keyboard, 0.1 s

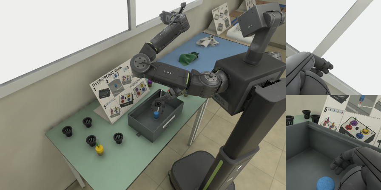R 95 877 795, -23 82 -52, -92 0 40, 54, tips 12 6 105, 20 72 105, 5 72 105, -8 34 56, -18 33 50. L 164 351 1073, 38 13 91, 92 -7 -38, 81, tips 13 10 103, 18 -89 104, 3 -89 105, -11 -90 102, -24 -88 86. Base. Camera 947, 0 68 73, 100 0 0

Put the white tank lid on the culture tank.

R> d9 r18 w9 e1
